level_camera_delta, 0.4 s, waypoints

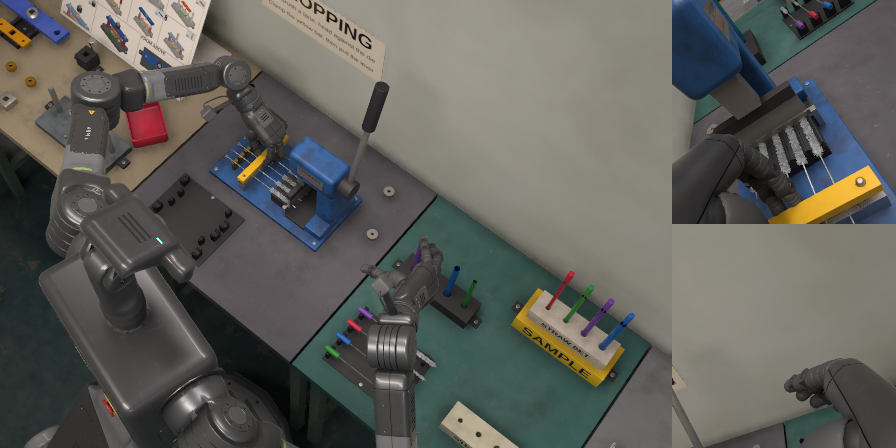R 172 1412 668, -34 55 76, 90 -5 44, 96, tips 15 -12 123, 21 106 124, 4 106 125, -13 107 122, -28 104 102. L -86 1734 1069, -4 100 -8, -81 1 58, 12, tips 15 -32 125, 24 -59 126, 6 -60 125, -10 -43 56, -22 -41 51. Base. Camera 1799, 4 89 46, 100 -5 0

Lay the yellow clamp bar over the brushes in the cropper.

R500500500 L500510500500500500488t504475491i498514495m499510496r500500500l500500500 B500500500
